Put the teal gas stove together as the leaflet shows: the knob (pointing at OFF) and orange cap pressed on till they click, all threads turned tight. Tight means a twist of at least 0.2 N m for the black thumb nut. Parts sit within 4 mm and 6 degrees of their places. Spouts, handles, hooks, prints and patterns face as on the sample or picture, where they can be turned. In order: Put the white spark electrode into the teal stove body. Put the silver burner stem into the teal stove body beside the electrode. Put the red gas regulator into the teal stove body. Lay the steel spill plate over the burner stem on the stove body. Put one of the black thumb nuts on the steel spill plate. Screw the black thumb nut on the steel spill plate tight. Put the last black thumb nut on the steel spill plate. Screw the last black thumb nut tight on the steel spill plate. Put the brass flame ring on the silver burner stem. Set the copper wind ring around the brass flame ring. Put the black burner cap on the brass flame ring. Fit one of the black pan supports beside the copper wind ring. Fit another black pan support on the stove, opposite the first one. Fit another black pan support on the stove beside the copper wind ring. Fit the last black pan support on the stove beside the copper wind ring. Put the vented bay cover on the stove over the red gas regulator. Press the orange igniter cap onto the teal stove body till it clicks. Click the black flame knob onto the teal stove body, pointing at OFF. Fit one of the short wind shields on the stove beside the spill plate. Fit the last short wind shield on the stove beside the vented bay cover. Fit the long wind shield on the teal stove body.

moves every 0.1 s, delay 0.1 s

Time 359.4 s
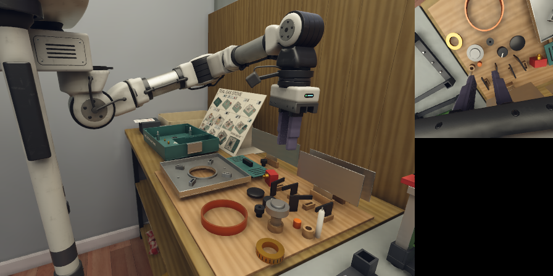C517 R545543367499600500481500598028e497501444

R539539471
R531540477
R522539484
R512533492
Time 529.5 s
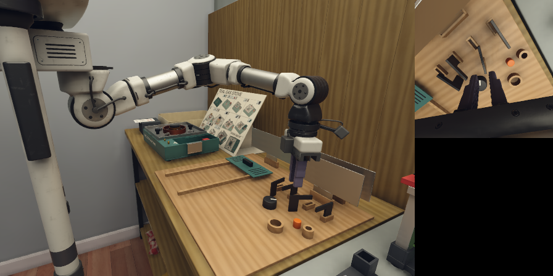C517 R556571379499600500502500400019e497502445

R499505501
hold
hold
R500505500
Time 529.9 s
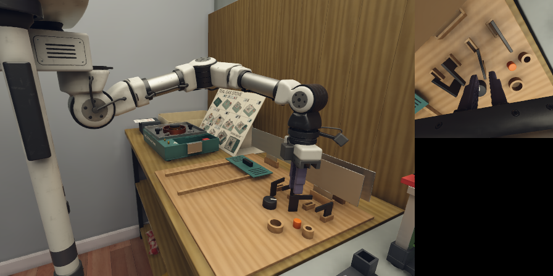C517 R556575379500600500502500400019e497504446

R500510500499500500500
R500515499
R500516500
R499516500
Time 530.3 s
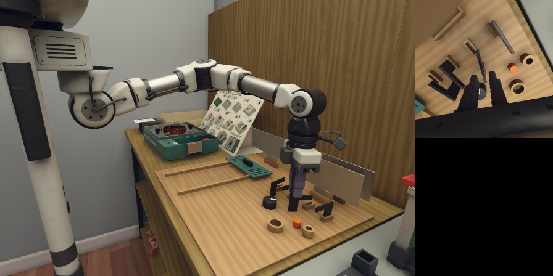C517 R557578379500600499502499400019e497506446

R499514500
R500508500
hold
hold
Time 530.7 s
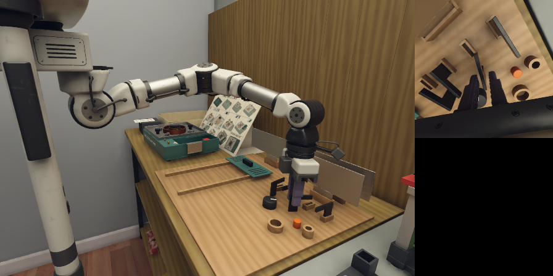C517 R556583379500600499502499400019e498508446

R500500500500500500481
hold
hold
hold
hold
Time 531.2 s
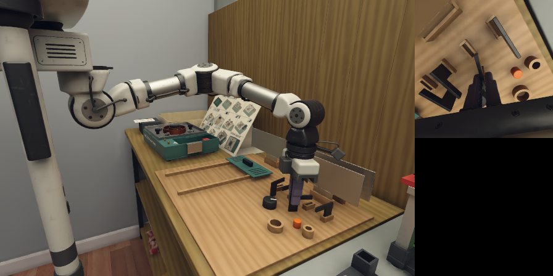C517 R556583379500600499502499400004e498508446

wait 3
R500491500
R500481501
R498466504
R493458509
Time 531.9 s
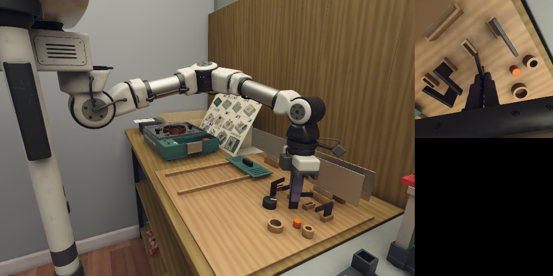C517 R556580379500600499502499400004e498507446

R481465524500501500500
R469479540500502500500
R462489550500503500500
R460493551500503500500
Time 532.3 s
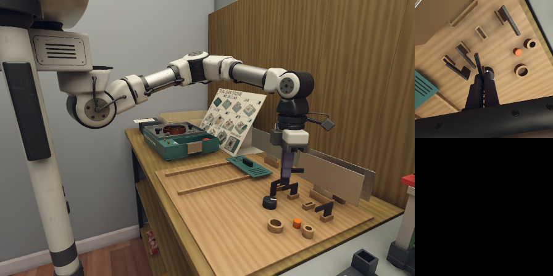C517 R549567388500600499501499400004e489498455

R460495550500503501500e455507546
R460496551500503501500e453515545
R461496552e448512541
R460495552500502500500e444502533
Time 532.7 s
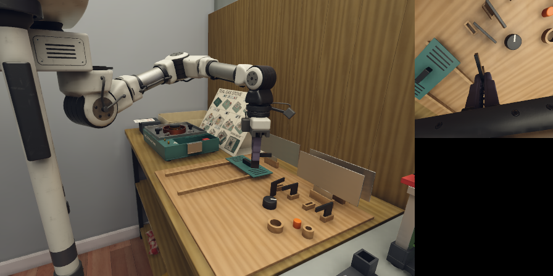C517 R533565408500600499496499400004e470499474

R460495551500503500500
R460495551500503500500
R460496551500503501500
R460496551501503501500
